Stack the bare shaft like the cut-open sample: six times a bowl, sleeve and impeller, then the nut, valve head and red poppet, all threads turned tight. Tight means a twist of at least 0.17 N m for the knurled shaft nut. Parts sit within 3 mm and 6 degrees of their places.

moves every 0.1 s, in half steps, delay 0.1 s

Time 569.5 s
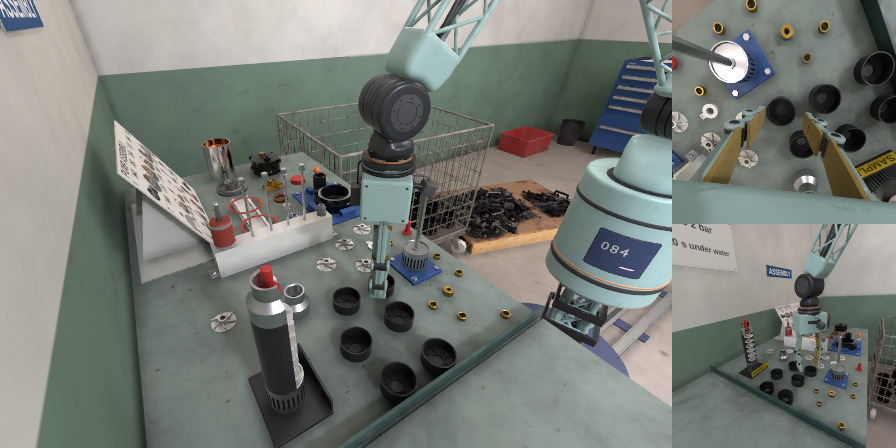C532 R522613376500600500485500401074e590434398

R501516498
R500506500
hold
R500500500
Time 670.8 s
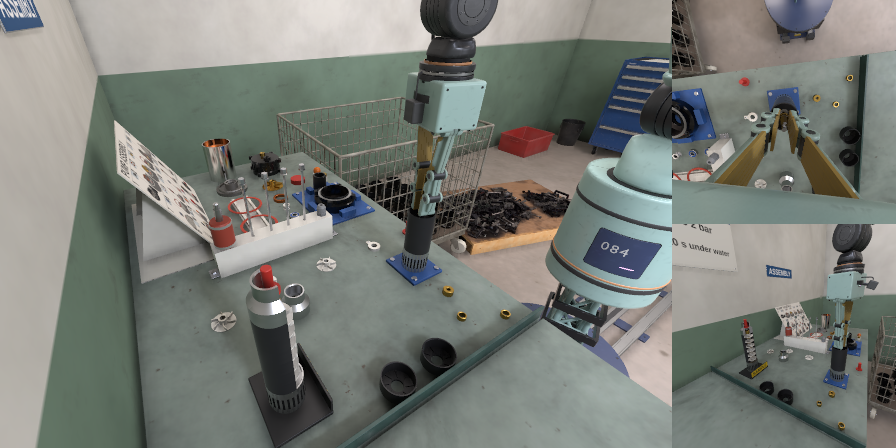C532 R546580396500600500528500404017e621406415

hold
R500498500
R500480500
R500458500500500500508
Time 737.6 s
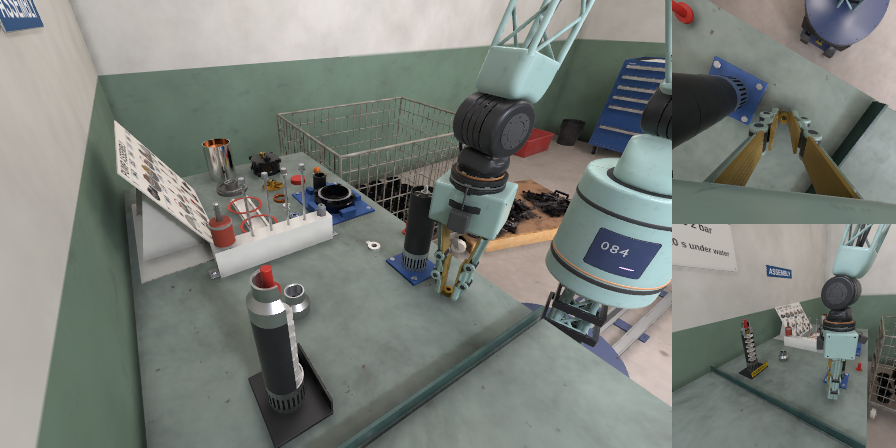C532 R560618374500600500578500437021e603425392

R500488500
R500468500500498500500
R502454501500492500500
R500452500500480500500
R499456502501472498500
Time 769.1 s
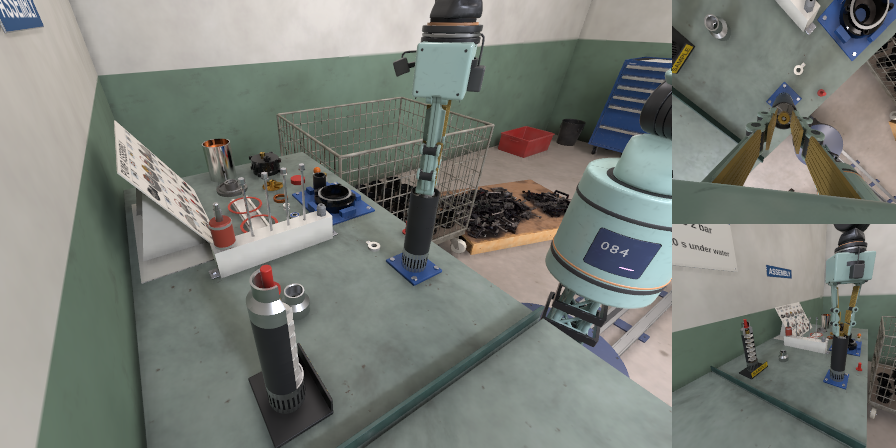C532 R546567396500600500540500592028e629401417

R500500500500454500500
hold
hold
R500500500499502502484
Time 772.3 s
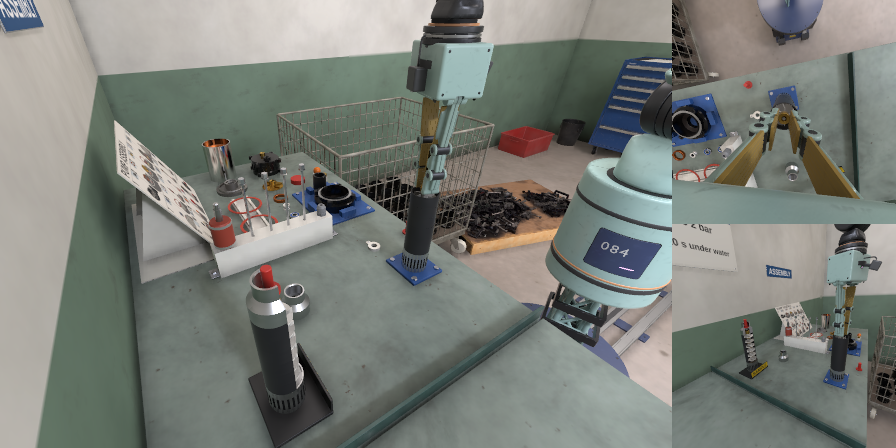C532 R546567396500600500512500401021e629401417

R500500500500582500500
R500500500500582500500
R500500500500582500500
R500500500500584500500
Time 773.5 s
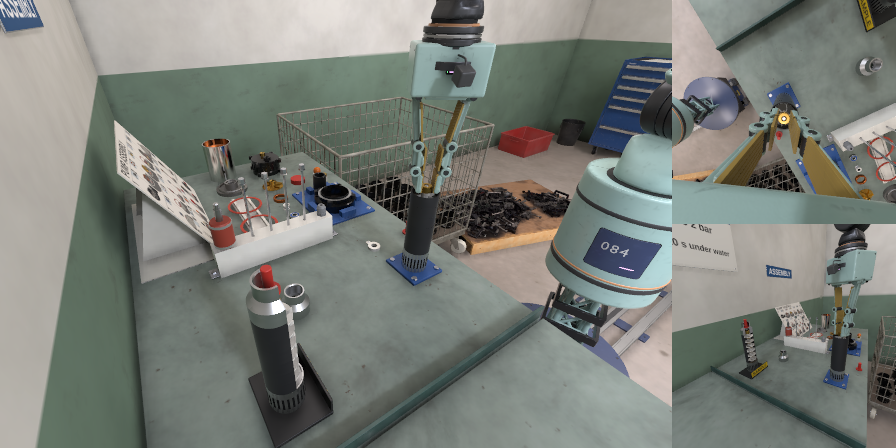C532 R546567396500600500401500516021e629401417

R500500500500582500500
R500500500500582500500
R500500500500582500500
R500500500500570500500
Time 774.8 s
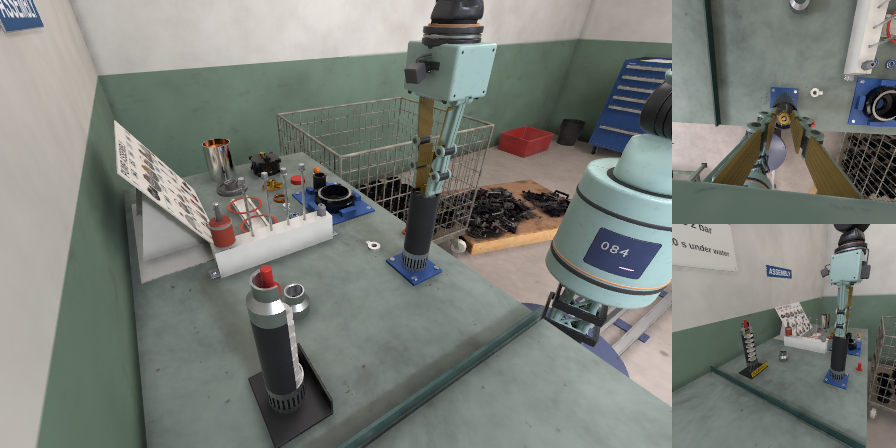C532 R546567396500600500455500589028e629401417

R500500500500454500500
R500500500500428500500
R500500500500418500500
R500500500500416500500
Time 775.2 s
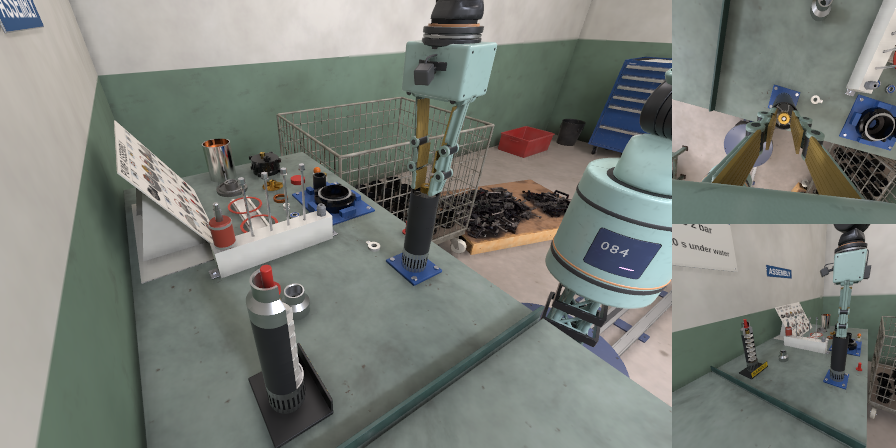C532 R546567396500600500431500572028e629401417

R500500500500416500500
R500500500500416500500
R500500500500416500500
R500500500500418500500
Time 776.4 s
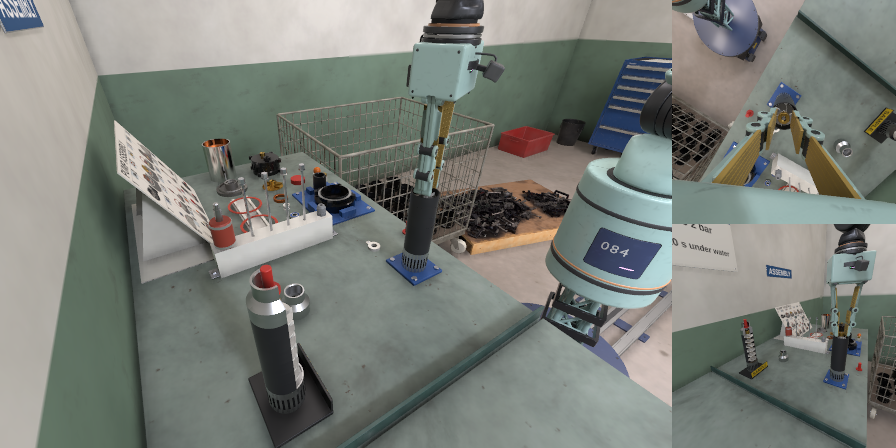C532 R546567396500600500451500413028e629401417

R500500500500416500500
R500500500500416500500
R500500500500418500500
R500500500500418500500
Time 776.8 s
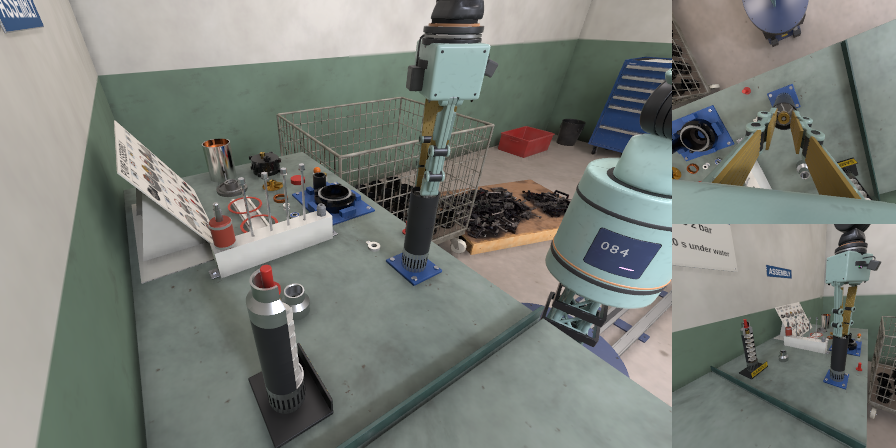C532 R546567396500600500512500401028e629401417

R500500500500418500500
R500500500500416500500
R500500500500416500500
R500500500500418500500
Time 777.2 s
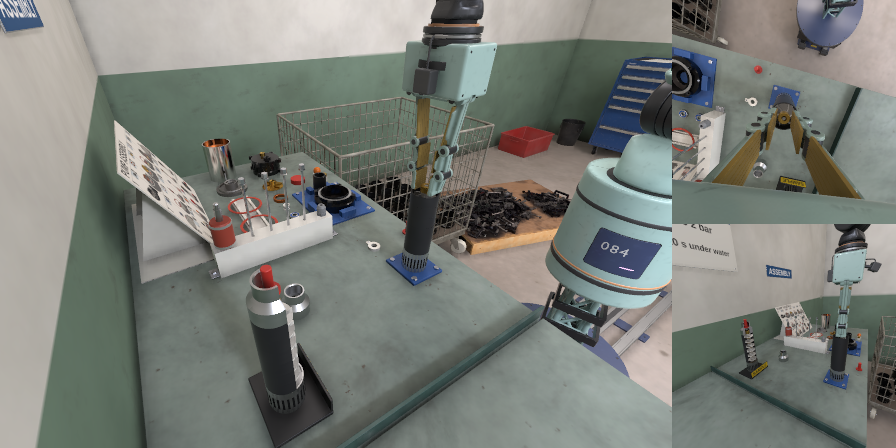C532 R546567396500600500568500426028e629401417

R500500500500418500500
R500500500500416500500
R500500500500416500500
R500500500500418500500
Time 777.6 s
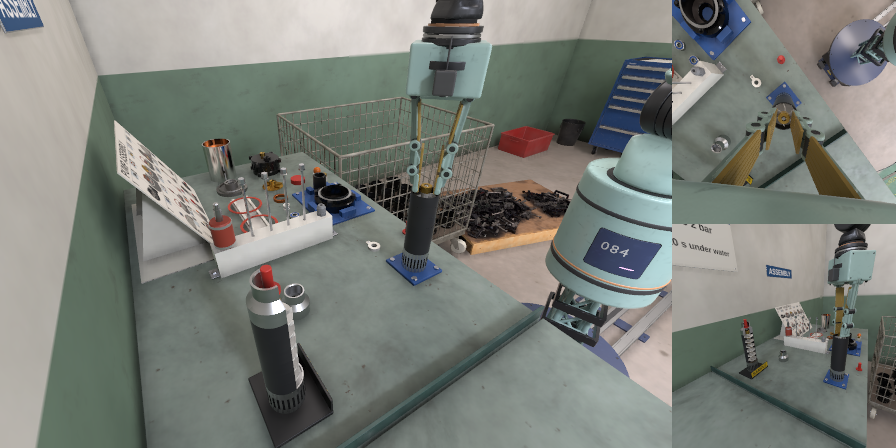C532 R546567396500600500598500480028e629401417

R500500500500418500500
R500500500500416500500
R500500500500416500500
R500500500500418500500
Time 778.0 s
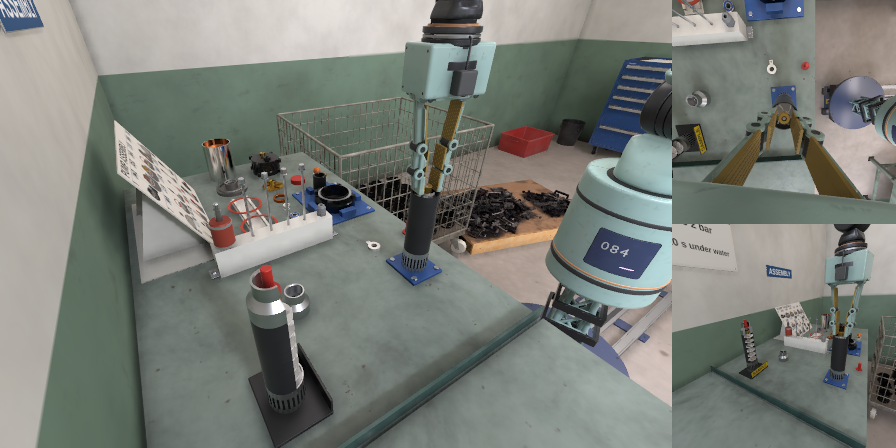C532 R546567396500600500591500541028e629401417

R500500500500418500500
R500500500500416500500
R500500500500418500500
R500500500500420500500
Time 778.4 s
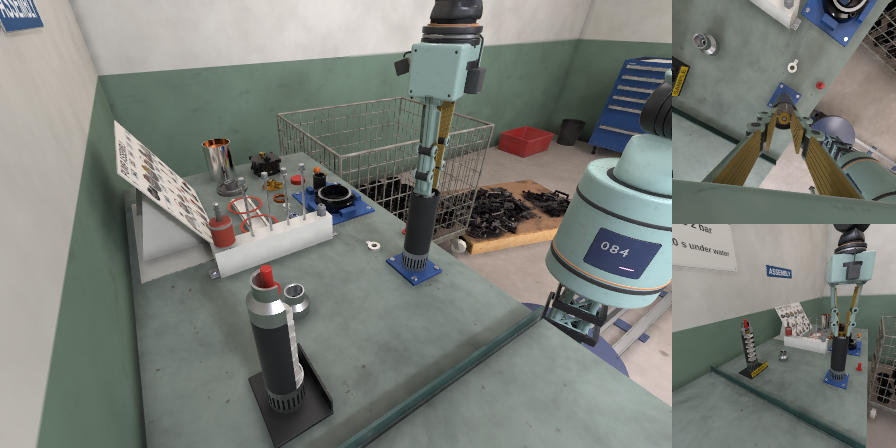C532 R546567396500600500551500586028e629401417

R500500500500448500500
hold
R500500500500498500500
R500500500500500500484
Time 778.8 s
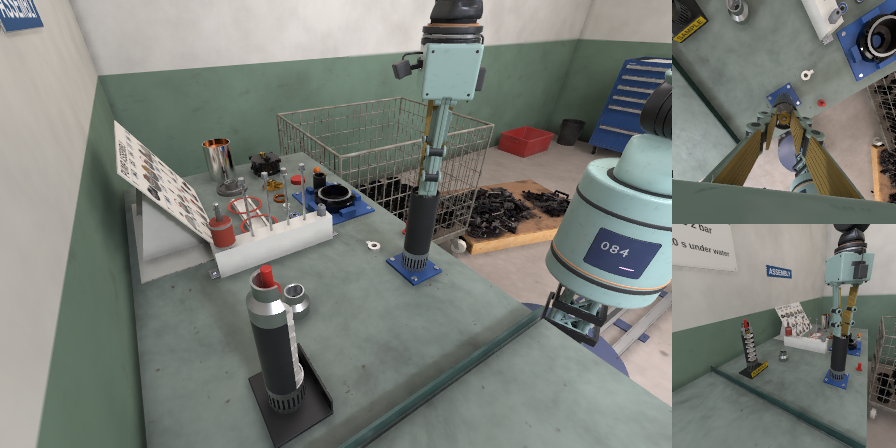C532 R546567396500600500514500599028e629401417

hold
hold
hold
hold
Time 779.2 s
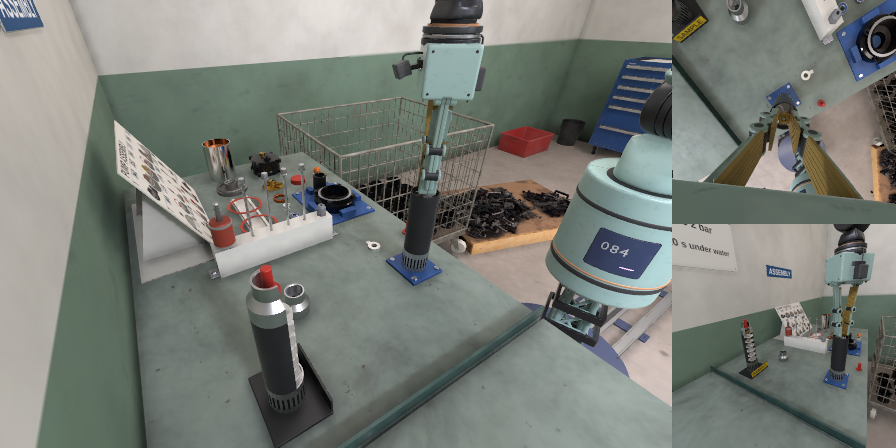C532 R546567396500600500514500599021e629401417

hold
R500500500500534500500
R500500500500570500500
R500500500500582500500
R500500500500582500500
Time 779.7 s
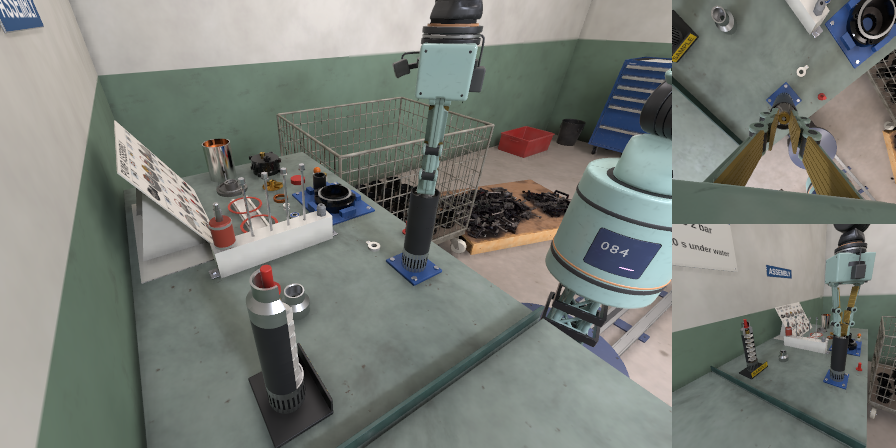C532 R546567396500600500538500592021e629401417

R500498500500582500500
R500498500500582500500
R500498500500582500500
R500498500500582500500
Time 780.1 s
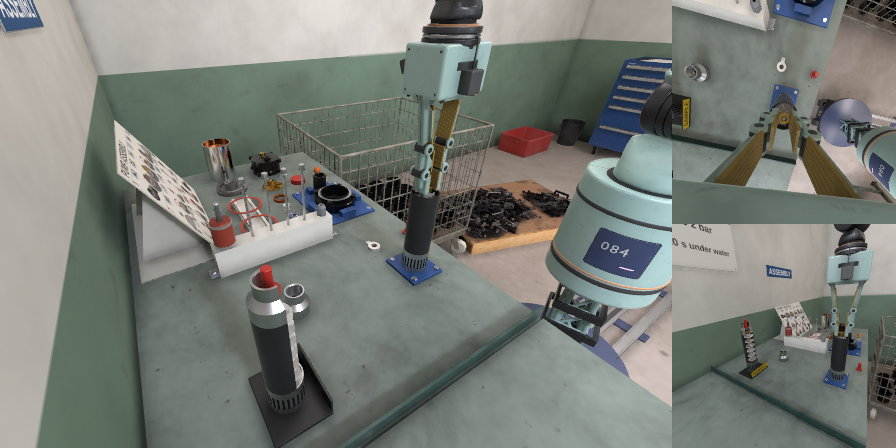C532 R546567396500600500584500553021e629401417

R500498500500584500500
R500498500500584500500
R500498500500582500500
R500498500500582500500
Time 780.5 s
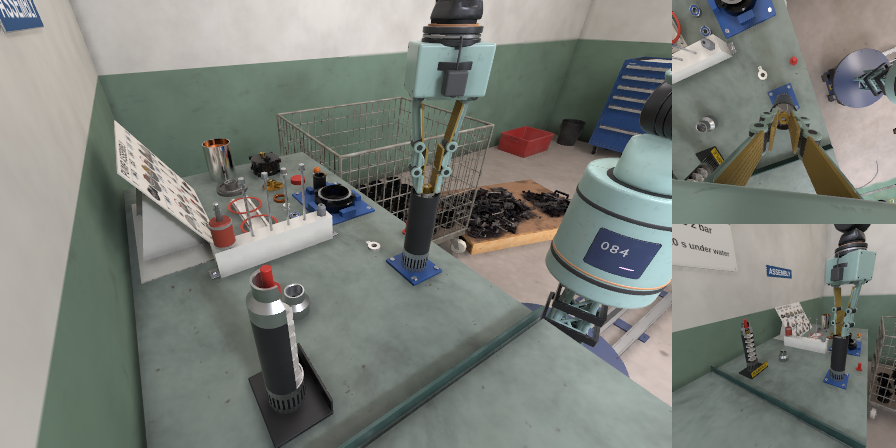C532 R546567396500600500600500494021e629401417

R500496500500582500500
R500496500500582500500
R500496500500582500500
R500496500500582500500
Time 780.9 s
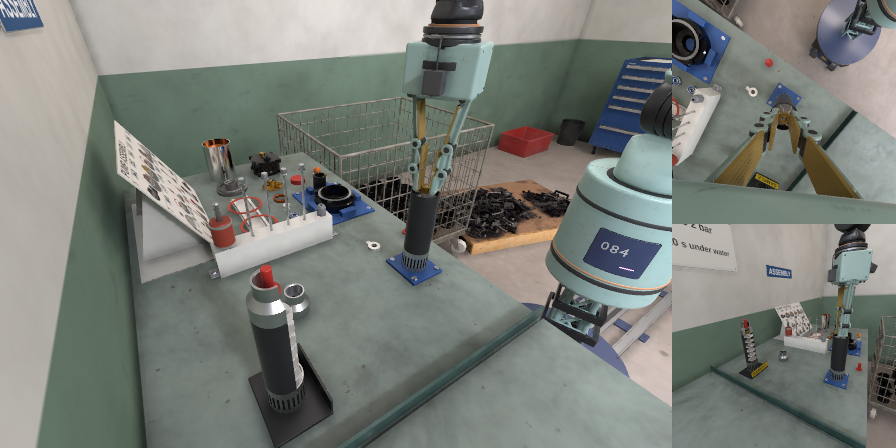C532 R546567396500600500583500444021e629401417

R500496500500582500500
R500496500500582500500
R500496500500582500500
R500494500500584500500
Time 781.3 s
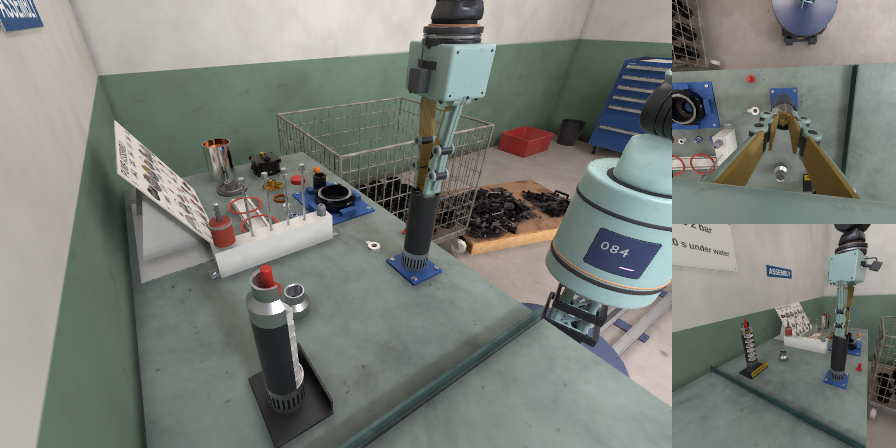C532 R546567396500600500528500404021e629401417

R500496500500584500500
R500496500500584500500
R500498500500584500500
R500498500500584500500
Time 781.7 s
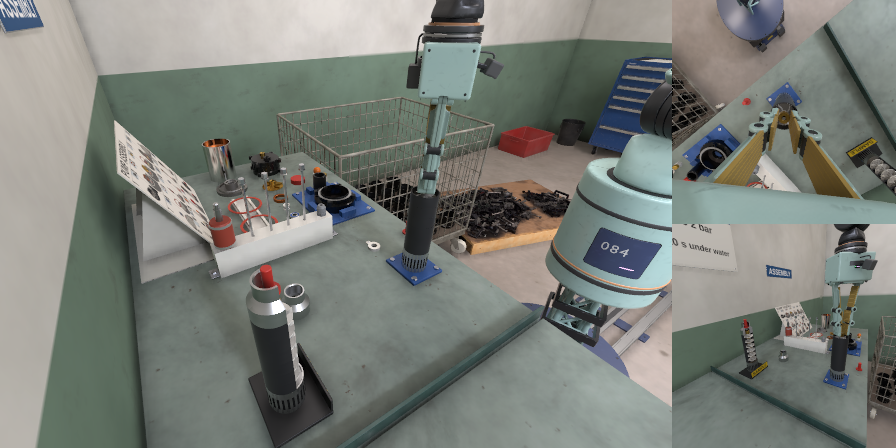C532 R546567396500600500468500405022e630401417

R500498500500584500500
R500498500500576500500
R500500500499548502500
hold
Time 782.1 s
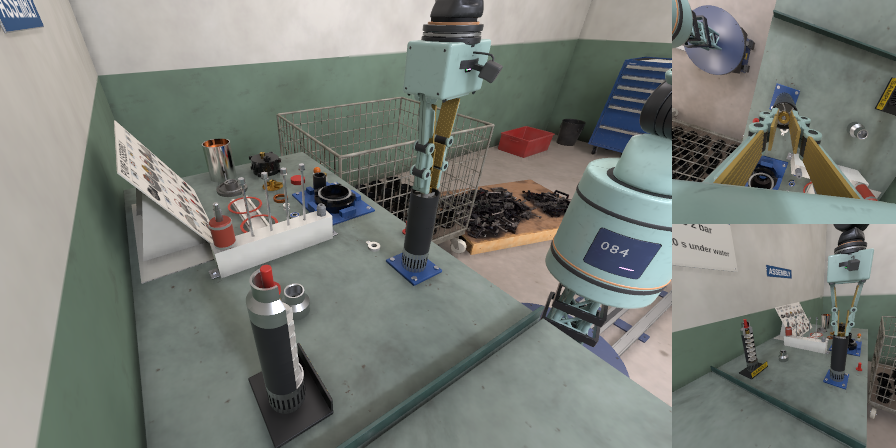C532 R546567396500600501420501440022e629401417

R500500500500504500500
hold
hold
R500500500500500500510
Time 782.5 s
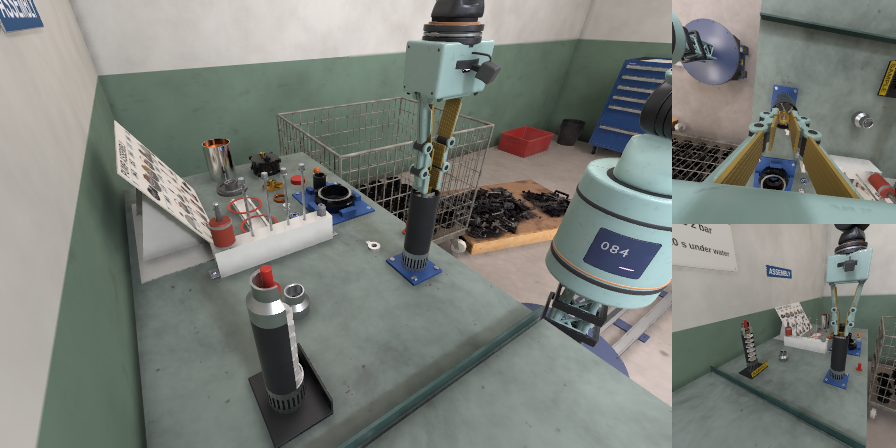C532 R546567396500600500415500447021e630401417

R500500500500500500507
hold
hold
R500496500
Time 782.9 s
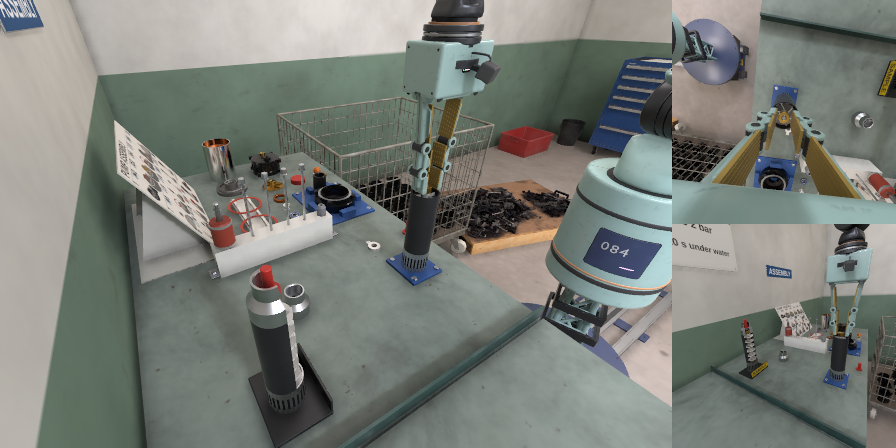C532 R546567396500600500415500447029e630401417

R498478499
R495462497500498500528
R479460489500492500500
R461470480500482500500
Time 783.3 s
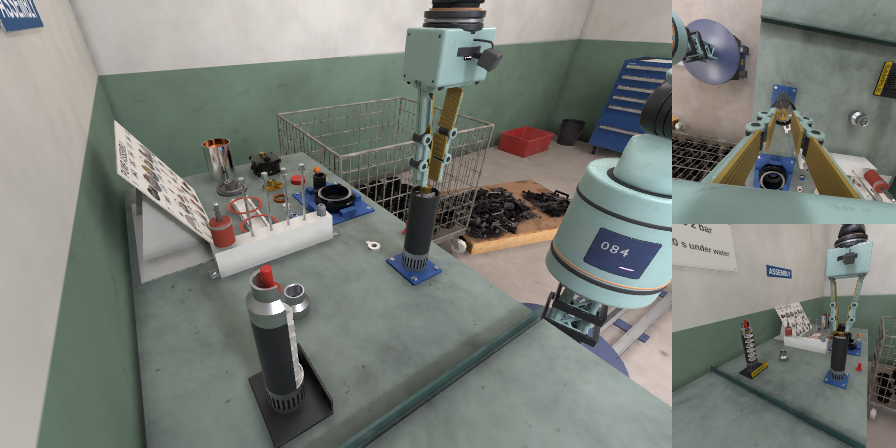C532 R545561396500600500416500446033e632400417

R437490469500474500500
R423506462500468500500
R416522458500464500500
R419530457500464500500
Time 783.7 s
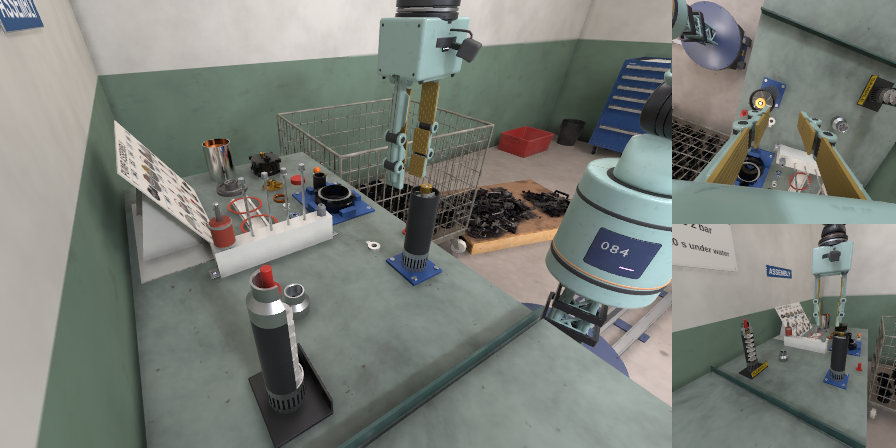C532 R534559390500600500426500432057e625404414

R421534461499464502500
R421538461498464504500
R421542461498464504500
R423544462498464504500
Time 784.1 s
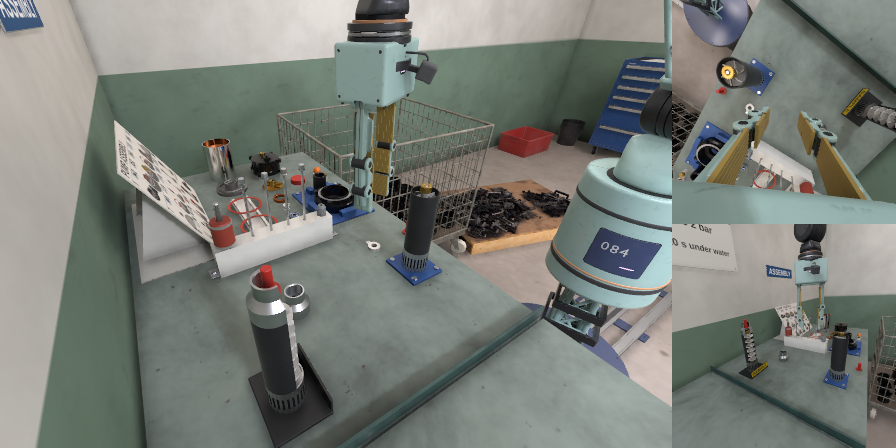C532 R515566381502600501450502414057e610415408

R425548463498464504500
R426548464497464505500
R427552462497464505500
R428556465498464504500
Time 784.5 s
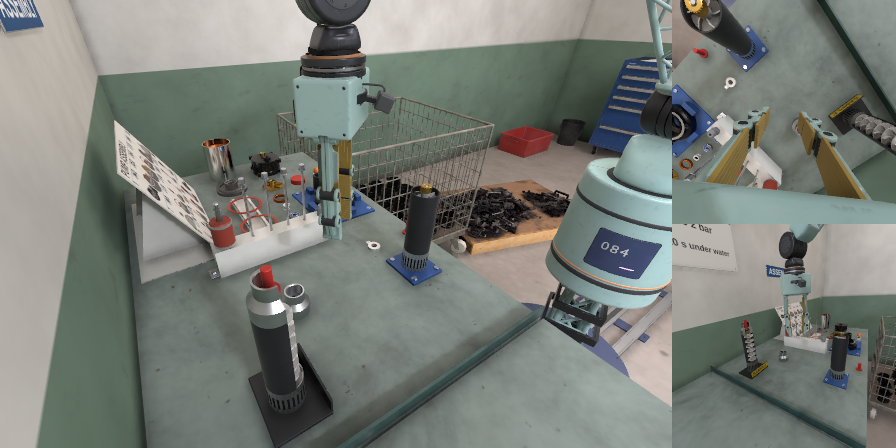C532 R501575374502600501471501404057e596428402

R432560466498464504500
R435564468497466505500
R444566473497466505500
R453566478497470505500
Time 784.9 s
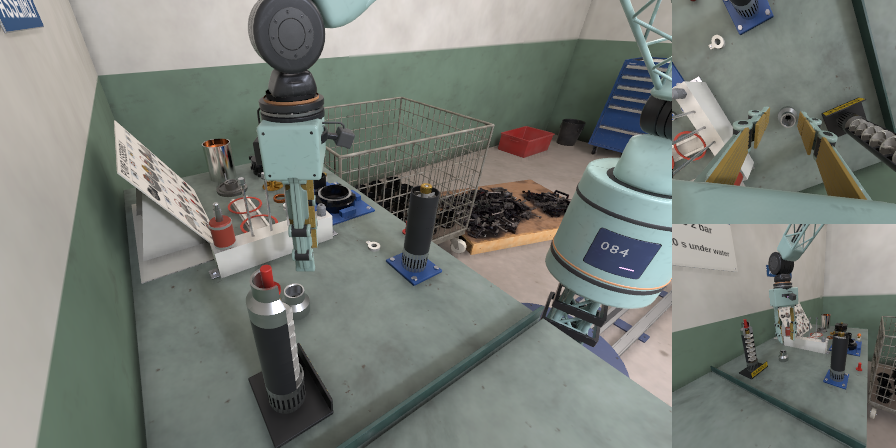C532 R485589366502600501500501400057e583444397

R468560483498480504500
R484544492
R495524497
hold
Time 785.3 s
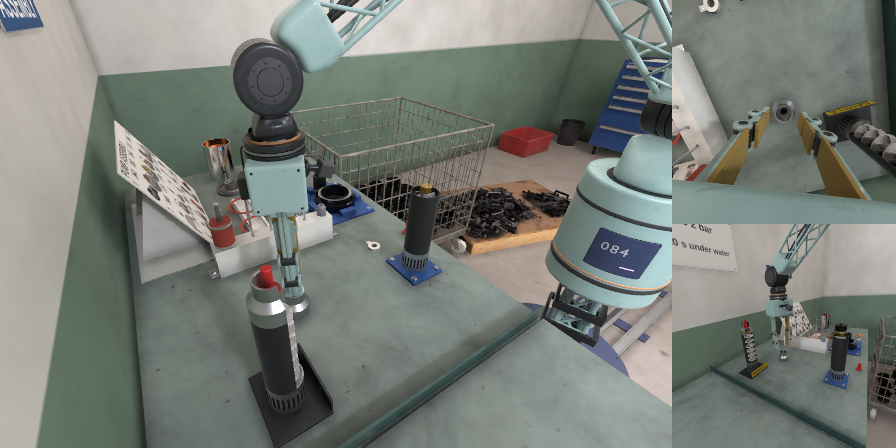C532 R480599363502600501512500401057e575455394

hold
R502516501
R502534501
R500542500
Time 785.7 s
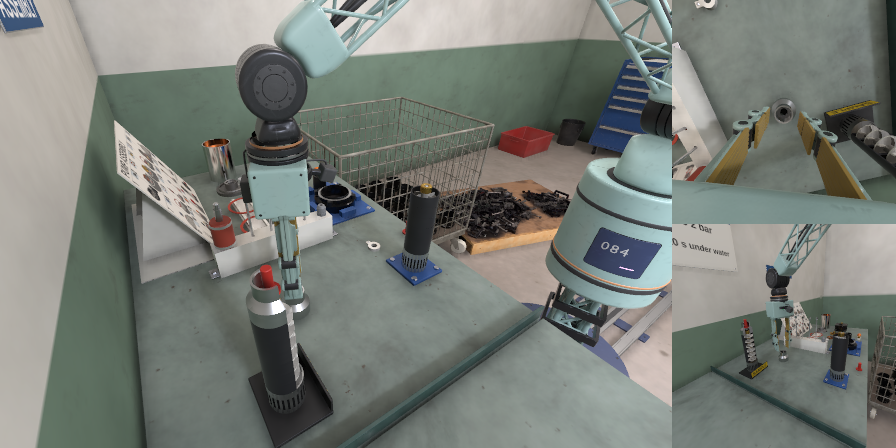C532 R480602363500600500512500401057e575455394

R500536500
R500524500
R500514500
hold
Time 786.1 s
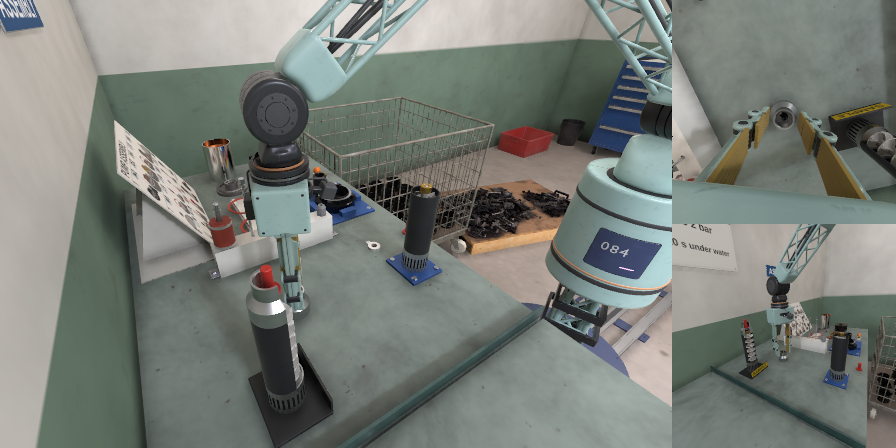C532 R480609363500600500512500401057e573459393

hold
hold
R500500500500500500474
hold
hold
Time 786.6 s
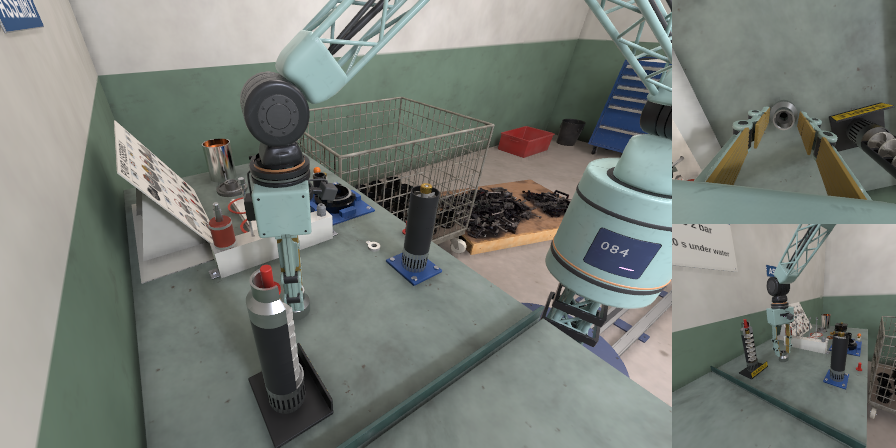C532 R480609363500600500512500401057e573459393

hold
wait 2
R500498500
R500480500
R505456503
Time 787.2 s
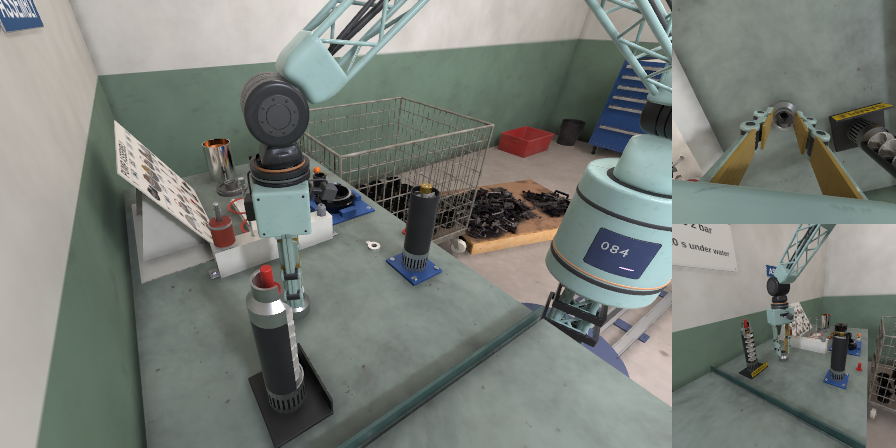C532 R480609363500600500512500401040e573459393

R519430510499498502500
R534416518499496502500
R548414525500496500500
R558416528502496496500
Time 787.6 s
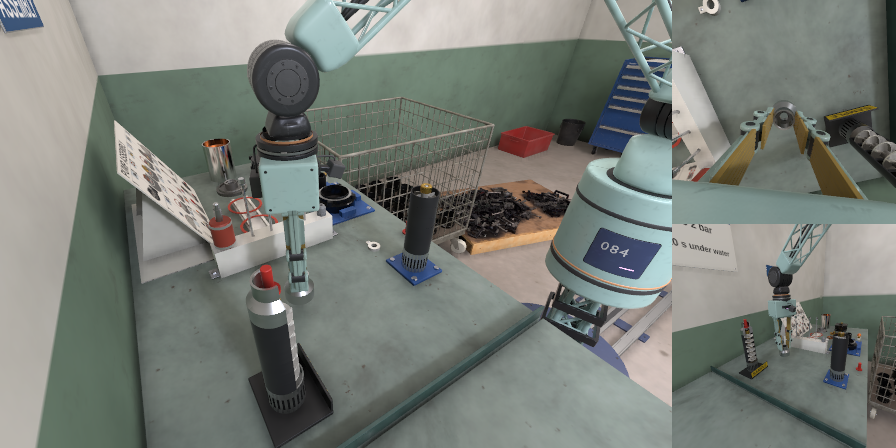C532 R483597365498600499514500401040e579448396

R565424532502494496500
R566424534502494496500
R567428535500496496500
R569430536501496494500
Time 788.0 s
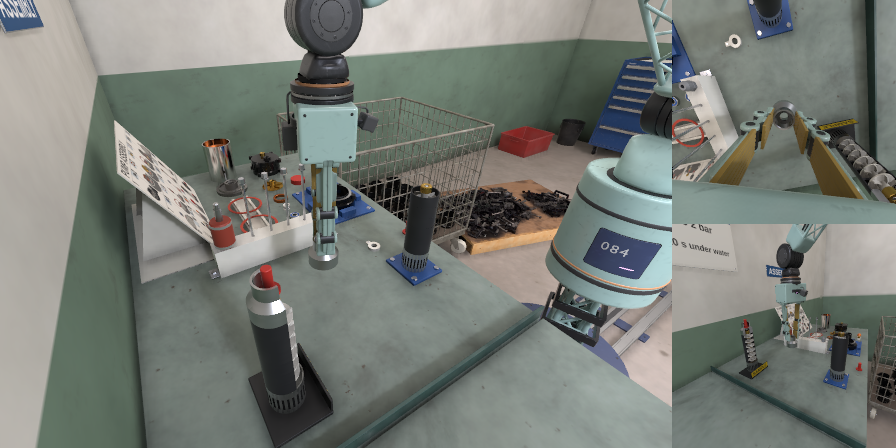C532 R496581371498600500518500402040e592431401

R572434535502496496500
R574434536502494496500
R575436537502494496500
R575438537
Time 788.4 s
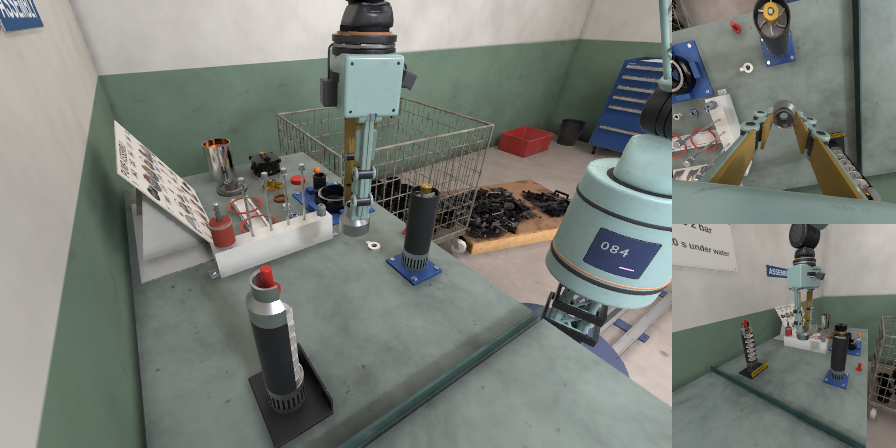C532 R511567379498600499521500402040e607417407

R577442538502496496500
R579444539502494496500
R581450540502494496500
R580456542503496495500
